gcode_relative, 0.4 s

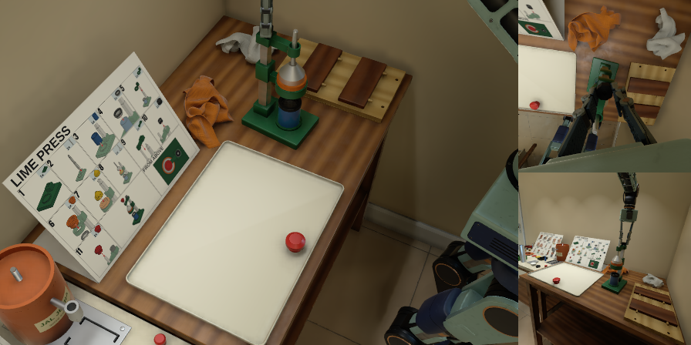R 695 1 301, 0 0 -100, 59 -81 0, 29. Base. Camera 34 836 1100, 39 -48 -78, -77 -64 1

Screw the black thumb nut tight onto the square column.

G91 G1 X0.0 Y0.0 Z0.0 A0.0 B0.0 C0.4 S43.0
